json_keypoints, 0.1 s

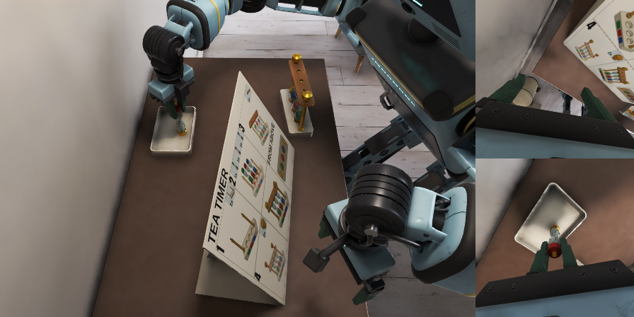R 658 -212 97, 0 0 -100, -85 -52 1, 23. L 494 337 207, 0 0 -100, 0 -100 0, 110. Base. Camera 726 493 809, -19 -56 -80, -94 33 -1
{"right": {"points": [658.4, -211.2, 217.3, 676.4, -200.5, 97.2, 639.6, -222.9, 97.4]}, "left": {"points": [494.2, 337.2, 327.5, 494.2, 272.2, 207.5, 494.1, 402.2, 207.5]}, "base": [0.0, 0.0, 0.000]}

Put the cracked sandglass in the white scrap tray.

{"right": {"points": [658.5, -211.1, 217.2, 685.4, -194.9, 97.1, 630.7, -228.3, 97.4]}, "left": {"points": [494.3, 337.2, 327.5, 494.3, 272.3, 207.5, 494.2, 402.3, 207.5]}}
